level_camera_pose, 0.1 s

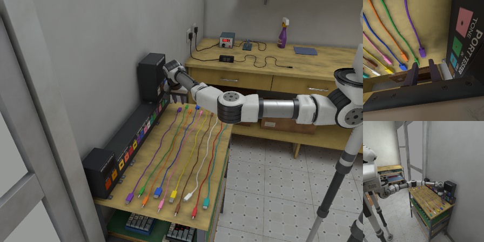R -23 661 1160, 11 92 38, -96 0 28, 27. Base. Camera 721, -1 56 83, 100 2 0
R494665540511592538404500528027 B500500500

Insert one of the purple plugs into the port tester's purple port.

R494670540511592537404500528027
